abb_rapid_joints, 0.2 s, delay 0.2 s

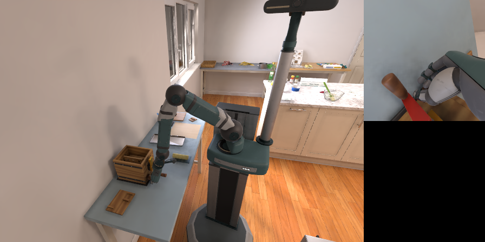R joints 65 47 124 -12 -84, 214 -409 49, -44 -47 -76, 85 6 -53, 15, tips 15 32 124, 21 61 126, 4 61 125. Torso joints 807. Base. Camera 824 89 908, -78 -37 -51, -41 91 -4
MoveAbsJ [65.2,46.7,123.7,-12.2,-84.3], vmax, fine, tool0;
g_MoveTo 14.5;
Set_thumb [15.1,31.7,124.3];
Set_index [20.9,61.4,125.5];
Set_middle [3.9,61.1,125.4];
Set_torso [807.5];
Set_base [0.0,0.0,0.0];

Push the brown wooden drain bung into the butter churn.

MoveAbsJ [64.7,45.9,125.3,-13.9,-84.4], vmax, fine, tool0;
g_MoveTo 18.2;
Set_thumb [15.0,31.3,124.3];
Set_index [20.9,61.2,125.4];
Set_middle [1.8,68.8,127.8];
